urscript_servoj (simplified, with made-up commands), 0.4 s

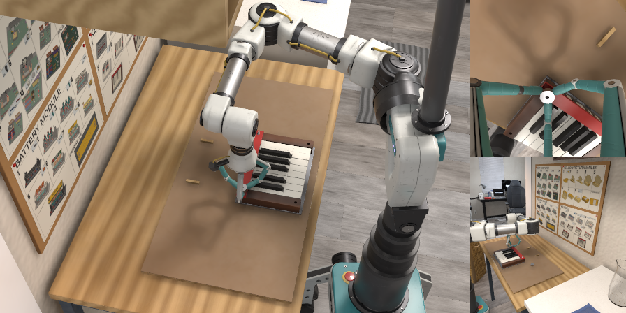R joints 99 35 -97 109 -89 84 -12, 447 -48 37, 0 0 -100, -6 -100 0, 20, tips 0 -17 166, 13 8 167, -14 9 166. Torso joints 280. Base. Camera 419 1043 1513, 3 -64 -77, -100 -3 -1
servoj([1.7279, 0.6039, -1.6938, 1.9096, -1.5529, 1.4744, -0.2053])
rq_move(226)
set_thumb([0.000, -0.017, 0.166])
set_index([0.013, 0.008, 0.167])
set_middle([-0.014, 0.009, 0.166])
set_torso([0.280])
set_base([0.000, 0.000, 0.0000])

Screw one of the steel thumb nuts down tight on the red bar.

servoj([1.7355, 0.6020, -1.7010, 1.9039, -1.5426, 1.4678, 0.8149])
rq_move(247)
set_thumb([0.000, -0.012, 0.164])
set_index([0.007, 0.004, 0.163])
set_middle([-0.011, 0.005, 0.164])
set_base([0.000, 0.000, 0.0002])
